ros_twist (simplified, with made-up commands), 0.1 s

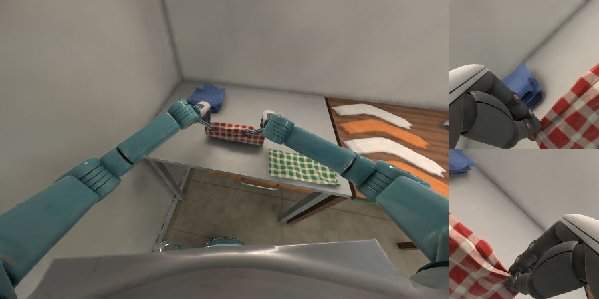R 558 -191 928, 25 -7 -97, 93 -25 26, 0, tips 15 38 125, 21 52 126, 7 53 126. L 621 50 927, 25 -7 -97, -93 25 -26, 0, tips 13 -47 122, 21 -47 124, 4 -48 124. Base. Head -3 54. Camera 127 -4 1396, 58 -3 -81, -5 -100 0

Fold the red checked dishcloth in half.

right_twist: {linear: {x: -0.090, y: 0.020, z: -0.065}, angular: {x: -0.02, y: -0.01, z: -0.01}}
right_gripper: {position: 0.000}
right_thumb: {thumb_x: 0.000, thumb_y: 0.000, thumb_z: 0.000}
right_index: {index_x: 0.000, index_y: 0.000, index_z: 0.000}
right_middle: {middle_x: 0.000, middle_y: 0.000, middle_z: 0.000}
left_twist: {linear: {x: -0.083, y: 0.022, z: -0.064}, angular: {x: 0.00, y: 0.00, z: 0.00}}
left_gripper: {position: 0.000}
left_thumb: {thumb_x: 0.000, thumb_y: 0.000, thumb_z: 0.000}
left_index: {index_x: 0.000, index_y: 0.000, index_z: 0.000}
left_middle: {middle_x: 0.000, middle_y: 0.000, middle_z: 0.000}
cmd_vel: {linear: {x: 0.000, y: 0.000}, angular: {z: 0.00}}
head: {pan: 0.00, tilt: 0.00}
